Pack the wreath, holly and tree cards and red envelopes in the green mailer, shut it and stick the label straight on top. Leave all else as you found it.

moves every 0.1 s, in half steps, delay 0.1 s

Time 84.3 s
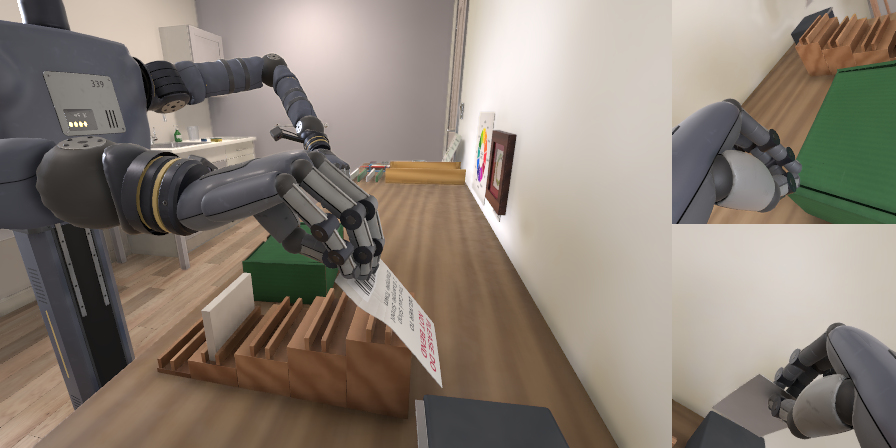C519 R506526318571569488568428488000t515542623i521553625m504553624r488551621l472551610e377509312 L496548440499595469449526582000t515459624i521449625m504450625r488449622l473447610e456467536

R503490619499500492500e527530526
R503490619497500493500e531530531
R502490617498500494500e537530535
R502490617500498494500e539530541
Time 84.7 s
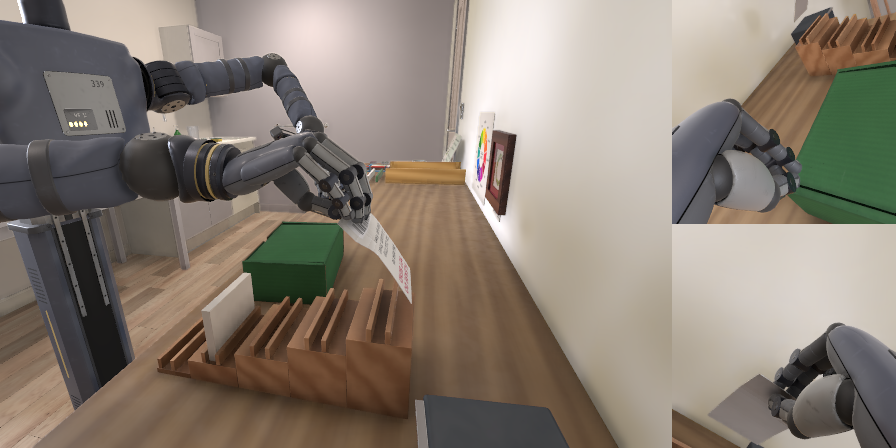C519 R507524343575565487564424489000t515542623i521553625m504553624r488551621l472551610e383516318 L496548440499595469449526582000t515459624i521449625m504450625r488449622l473447610e456467536

R499494618500498494500t500507498e541530544
R492498617500500494500e538532548
R478506614498500494500e529536547
R463516609e517540545
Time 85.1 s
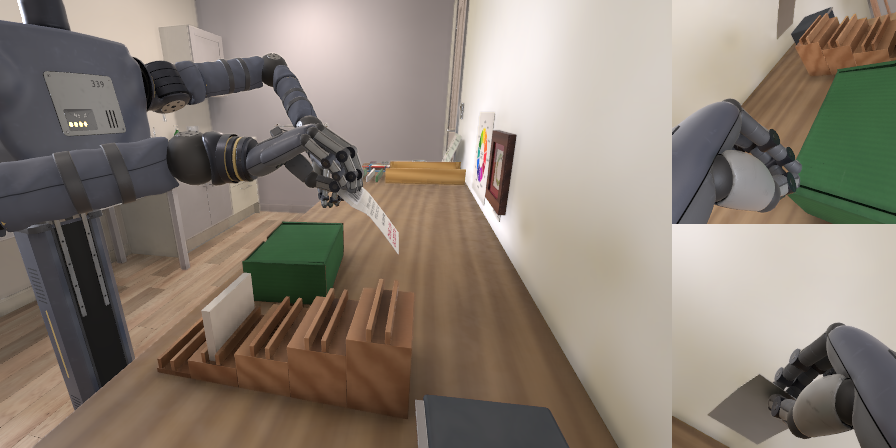C519 R506523369578561487560421489000t515542623i521553625m504553624r488551621l472551610e391523328 L496548440499595469449526582000t515459624i521449625m504450625r488449622l473447610e456467536

R450524603499498496500e508544544
R441530598e502546544 L500500500502502499500
R439534597501500497500e499546548
R438534595e499544552 L501500502501500497500
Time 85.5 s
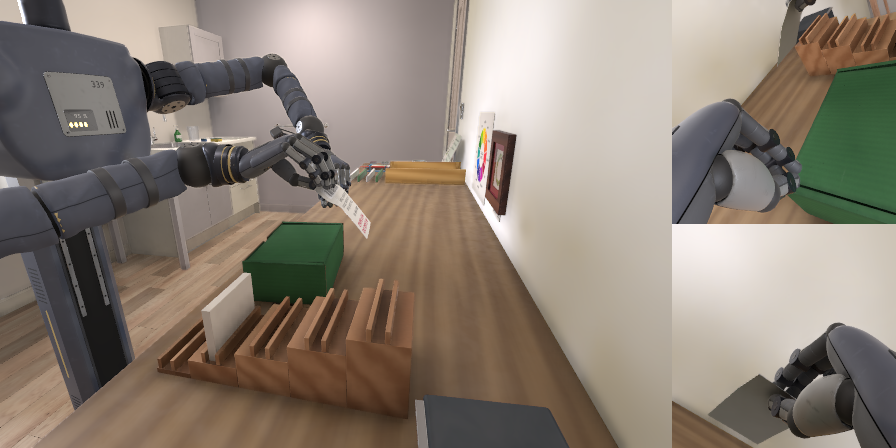C519 R495528391579559487559419490000t515542623i521553625m504553624r488551621l472551610e392532337 L496548440499595470450526583000t515459624i521449625m504450625r488449622l473447610e456467536

R440532594499500498500e498542555 L501500502
R445530586499500498500e498540555 L500498500499502498500
R459524565e498530544 L501500502501502497500
R472516543e499520530
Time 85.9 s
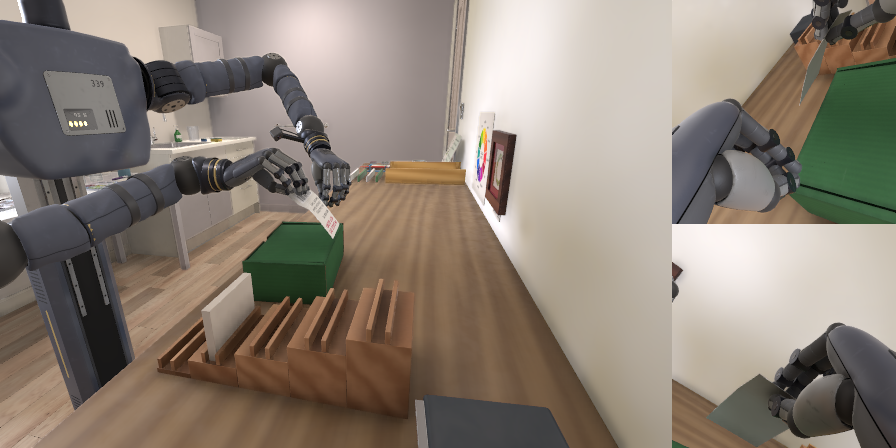C519 R483535410580558487557419490000t515542623i521553625m504553624r488551621l472551610e391541349 L496548440500595470451526583000t515459624i521449625m504450625r488449622l473447610e455467536

R486508520e499508515
R496502506 L501500497
hold
hold
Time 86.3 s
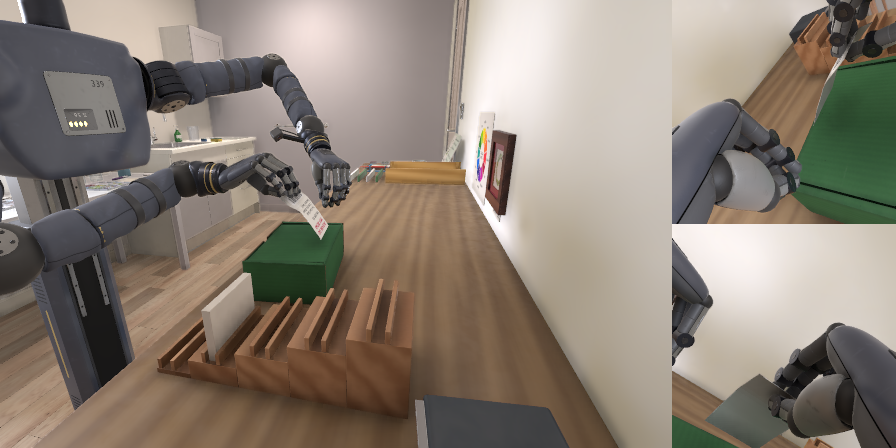C519 R480536414580558487557419490000t515542623i521553625m504553624r488551621l472551610e391542351 L496548440501596470451526583000t515459624i521449625m504450625r488449622l473447610e456467536

hold
Rt499507498m501495498
R499500498
R499500496
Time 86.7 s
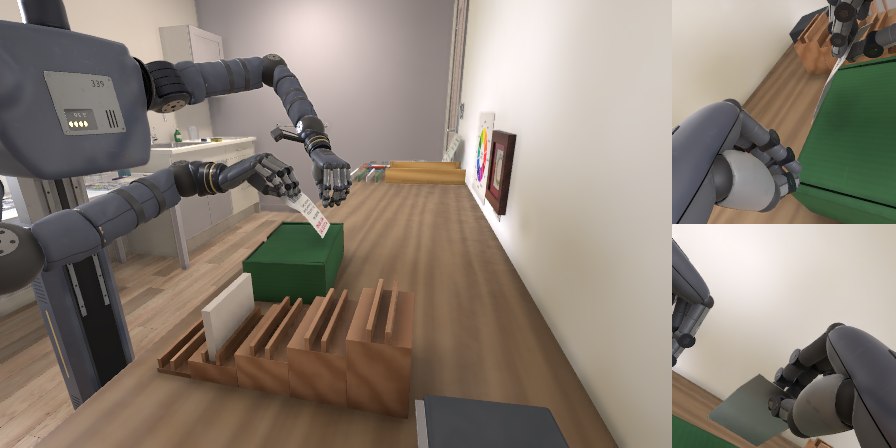C519 R480536414580558487557419490000t515541623i521553625m504552624r488551621l472551610e391542350 L496548441501596470451526583000t515459624i521449625m504450625r488449622l473447610e456467536

hold
hold
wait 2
L499498496497500499500
L497494493495502498500
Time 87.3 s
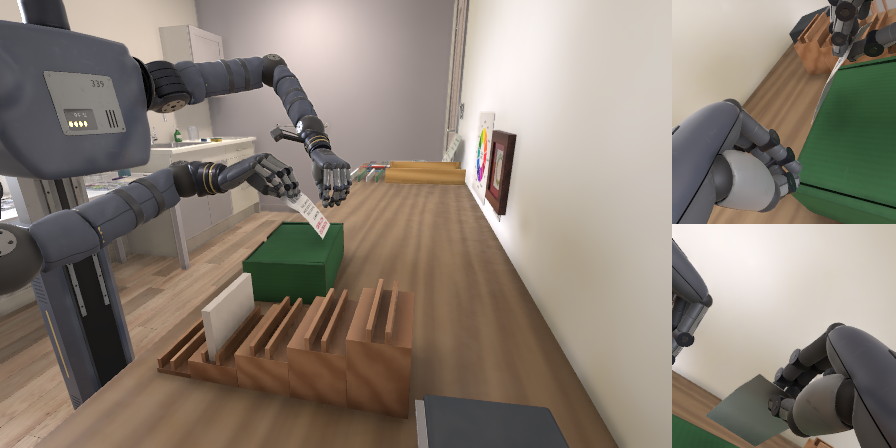C519 R480536414580558487557419490000t515541624i521553625m504552624r488551621l472551610e391542350 L496548440501595470451526583000t515459624i521449625m504450625r488449622l473447610e456467536

L495492487493502498500
L493488483491500499500
L496484478489500498500
L497480475486500497500
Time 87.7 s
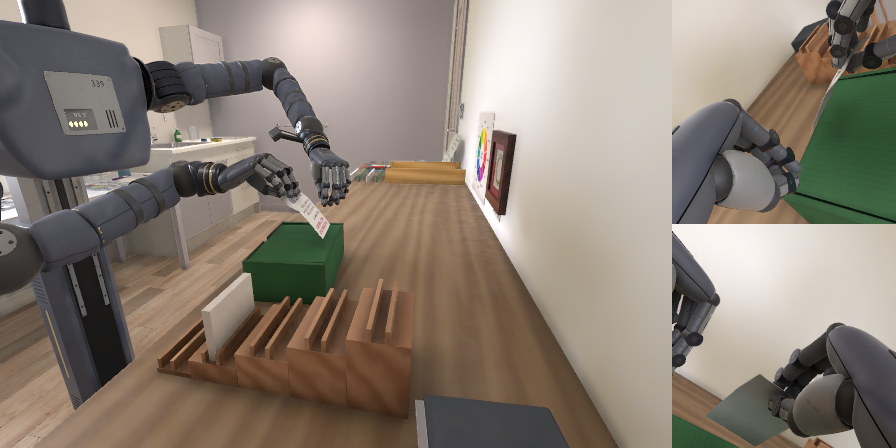C519 R480536414580558487557419490000t515541624i521553625m504552624r488551621l472551610e391542350 L496546437502594465452532582000t515459624i521449625m504450625r488449622l473447610e455470537

L499480475483498496500e500514504
L502478478483494494500e500518504
L505478481484492493500e497522508
R500500500t500508497i500492497m500494497l500499500 L509476484484488493500e492526514
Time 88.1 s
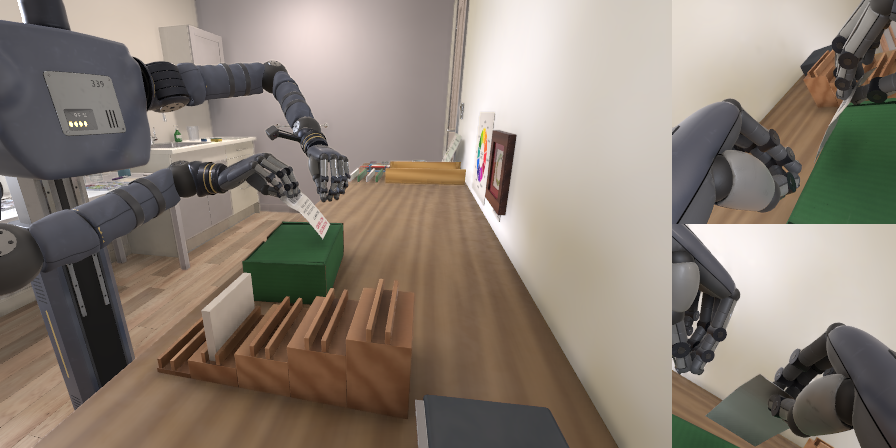C519 R480536414580558487557419490000t515541624i521553625m504552624r488551621l472551610e391542350 L496542432506589454451542576000t515459624i521449625m504450625r488449622l473447610e455473538

L511478489486486492500e494524511
R500498500499500498500 L514482497491486493500e492526512
L517490504496484495500e492524512
L515496511501482497500e490524513
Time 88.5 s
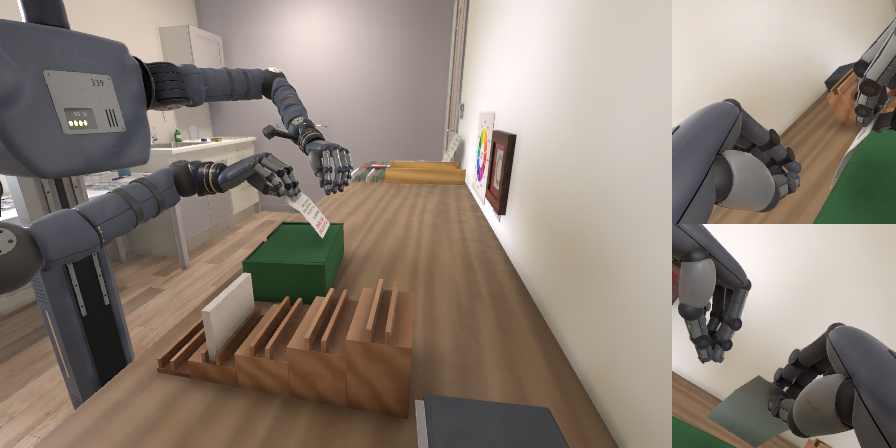C519 R480536414581558487557418491000t515541624i522552625m504552624r488551621l472551610e391542350 L499537430515584448446551567000t515459624i521449625m504450625r488449622l473447610e453478540

L515500516504482499500e490520513
Re499502498 L510508520507486502500e488522513
L504510522510488503500e487518511
R500500500 L499516524514490503500e487516511
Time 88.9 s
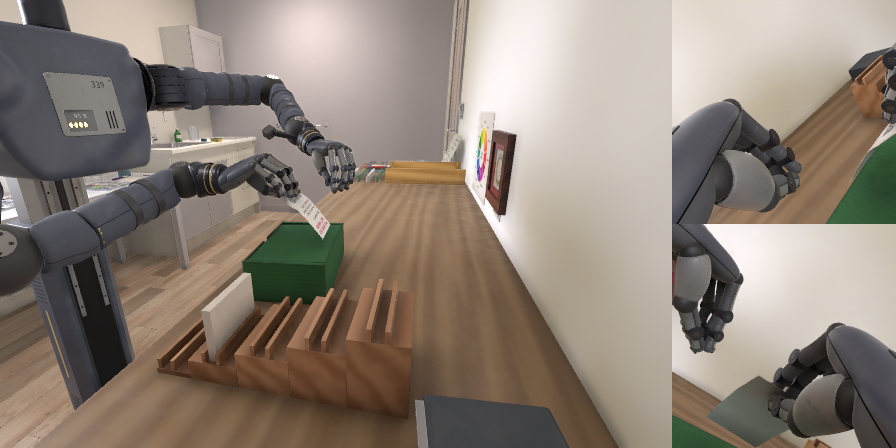C519 R480536414581558487557418491000t515541624i522552625m504552624r488551621l472550610e391542350 L502538434521586454438549562000t515459624i521449625m504450625r488449622l473447610e451483543

L493520526516492507500e486514514
L489520526516496509500e487512511
L485518521514498509500e489508511
L484516519514500508500e490508508
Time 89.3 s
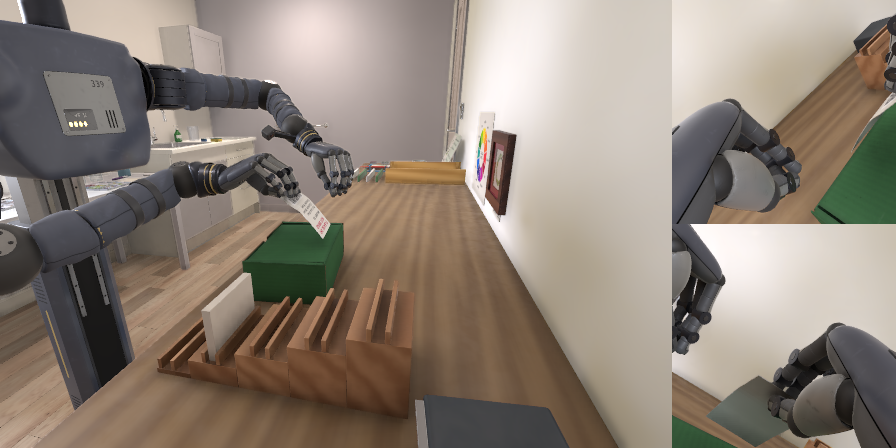C519 R480536414581558487557418491000t515541624i522552625m504552624r488551621l472550610e391542350 L500542440519592464433538564000t515459624i521449625m504450625r488449622l473447610e448485545

L483516517512502508500e490508508
L482512514510504509500e492504507
L485510510509504507500e495504504
L488506507506504504500
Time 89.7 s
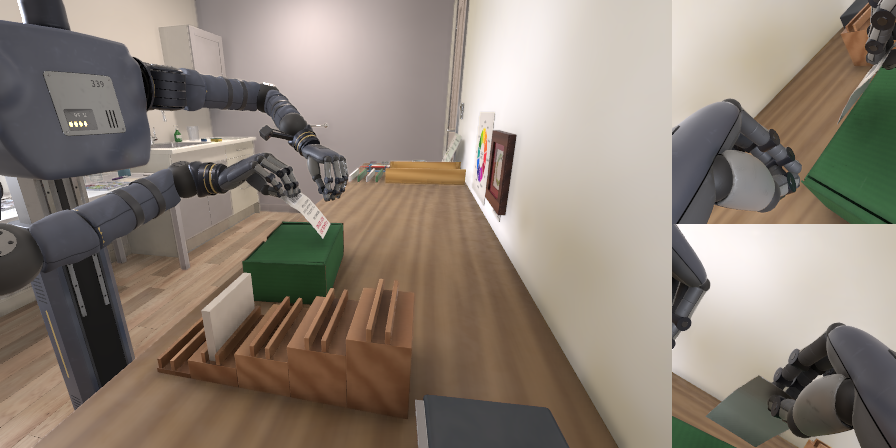C519 R480536414581558487557418491000t515541624i522552625m504552624r488551621l472550610e391542350 L496546443512595472432529568000t515459624i521449625m504450625r488449622l473447610e447486547

L491504505503502503500
L496500501
hold
hold
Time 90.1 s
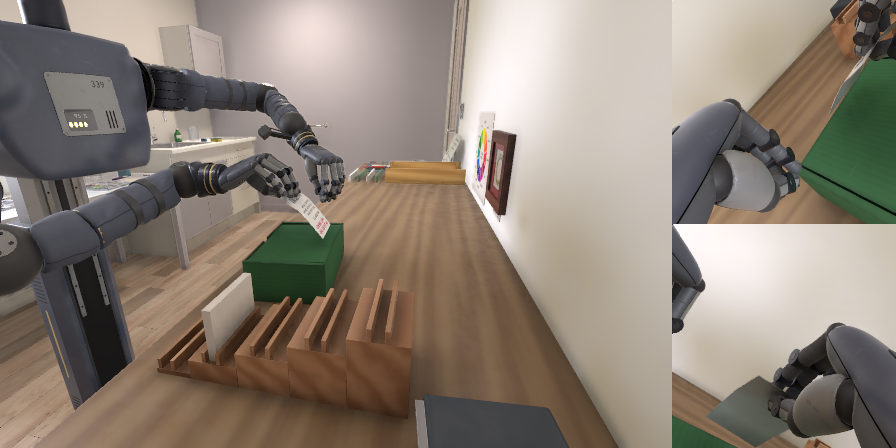C519 R480536414581558487557418490000t515541624i522552625m504552624r488551621l472550610e391542350 L495546444510596474432526569000t515459624i521449625m504450625r488449622l473447610e446486547

R500502500
R503512501496498501500
R506524504490496502500
R503528503490496502500
R499528503 L500500500
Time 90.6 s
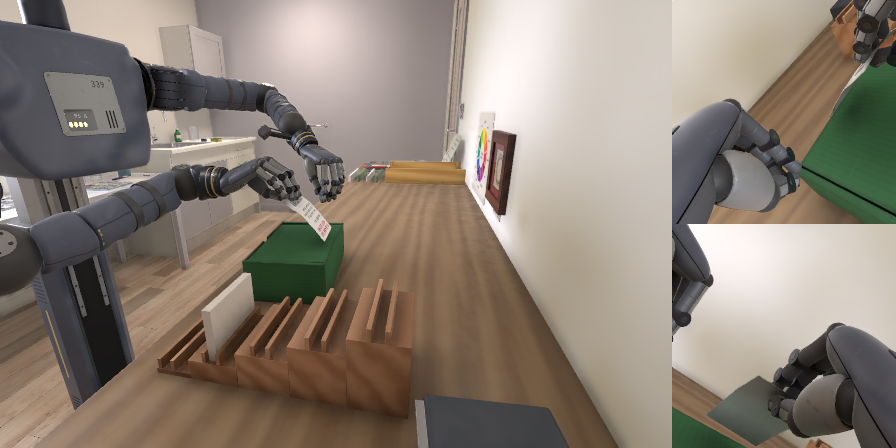C519 R481540414580558485558418495000t515541624i522552625m504552624r488551621l472550610e391542350 L495546444510596474432526569000t515459624i521449625m504450625r488449622l473447610e446486547

R488528502
R478528504e486508497
R474530504
R477534502 L499500496500502500500
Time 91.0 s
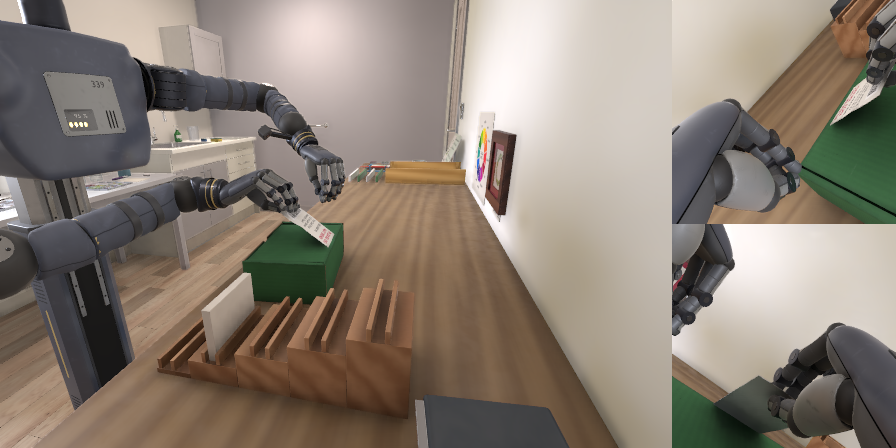C519 R478546415580558486558418496000t515541624i522552625m504552624r488551621l472550610e388544350 L495546444510596474433526569000t515459624i521449625m504450625r488449622l473447610e446486547

R480538504 L496502480500504500500
R482538503 L494504457499508503500
R486536501 L488508425499514503500
R489530500e491504499 L485510401497520503500
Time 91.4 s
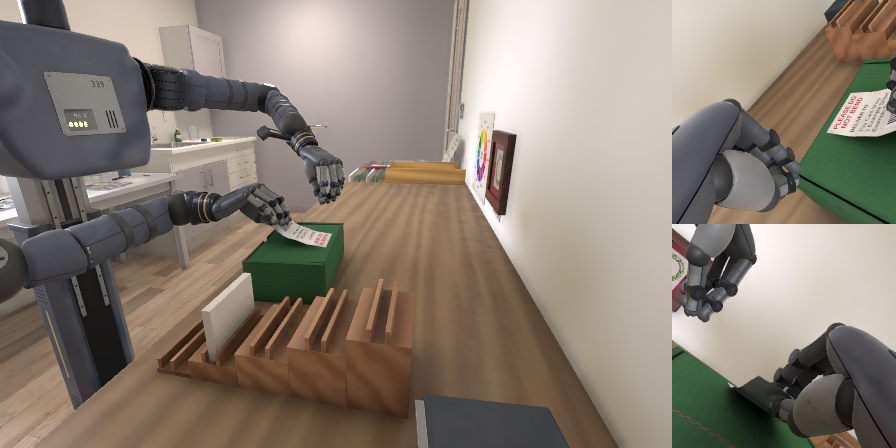C519 R473554416580558485558418496000t515541624i522552625m504552624r488551621l472550610e383547351 L494547438508596473435526572000t515459624i521449625m504450625r488449622l473447610e452488541

R494518500 L484512392497520503500
L484512399497518503500
L486522426499514503500
L492532456499508503500
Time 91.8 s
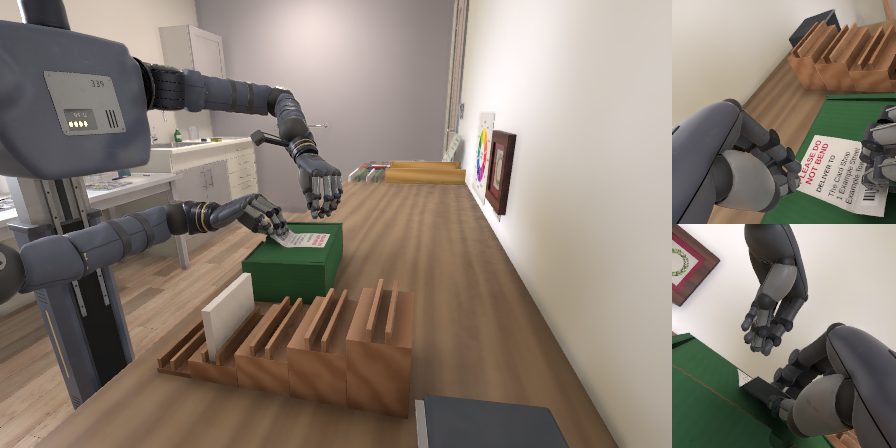C519 R472557416580558485558418496000t516541624i522552625m504552624r488551621l472550610e383547350 L490550416501596471446525580000t515459624i521449625m504450625r488449622l473447610e463492526

L496540480498504501500
L499538492
L498530501
Rt500507498i499495498m500496497 L497518503
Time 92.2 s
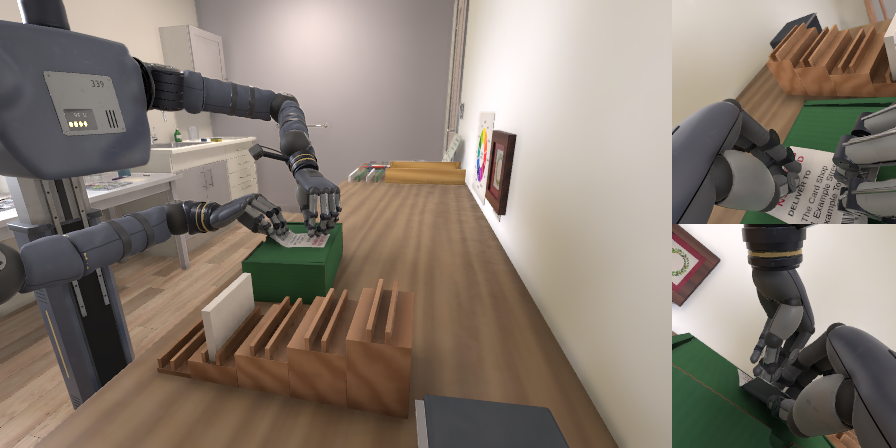C519 R472557416580558485558419496000t515541624i522552625m504551624r488551621l472551610e383547350 L489557412500595470448526581000t515459624i521449625m504450625r488449622l473447610e464496523

Rt500503499i500499499m500499499 L498504505t501496499i499504499
R500498500t500499500i500501500m500501500r500501500l500501500 L497492503t501495498
R502498499t500498500i500502500m500502500r500502500l499502500 L486486503i499505498m500502500
R502496499t500497500i500504500m500504500r500504500l500504500 L474486504
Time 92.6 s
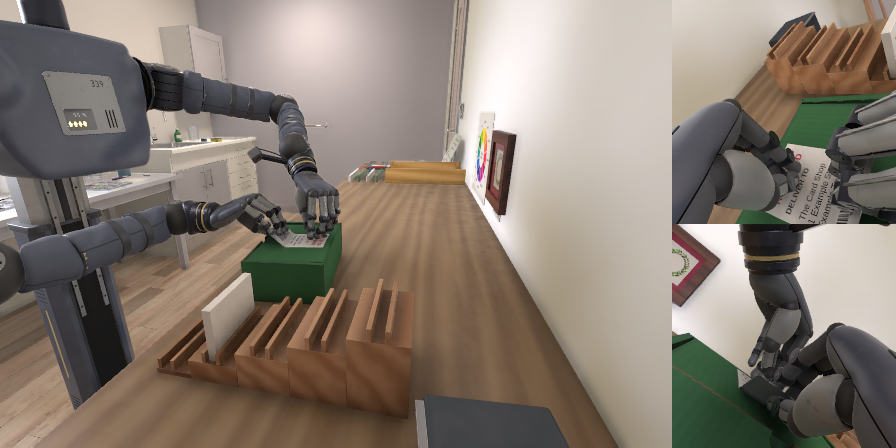C519 R473557416580558486558419496000t515540624i521553625m504552624r488552621l472551610e383547350 L489557412500595470448526581000t514458624i521449626m504450625r488449622l473447610e464496524

Rt500496500i500505500m500505500r500505500l500505500 L475500503
R498496501t500492500i500507501m500508501r500508500l500510500 L484516502
Rt500492500r500507501l500508500 L492522501m500501499
R500498500t499493501i500504501l500506500 L496520501
